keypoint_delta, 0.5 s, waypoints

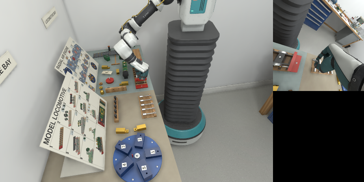R -8 581 752, -3 100 -2, 98 3 -17, 2, tips 15 34 124, 16 57 126, 7 45 63, -10 42 56, -22 42 51. Base. Camera 1553, -5 67 74, 100 8 0

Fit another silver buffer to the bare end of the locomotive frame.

R510521536512500500503499509t501507498i501492498m500500500r500500500l501500500
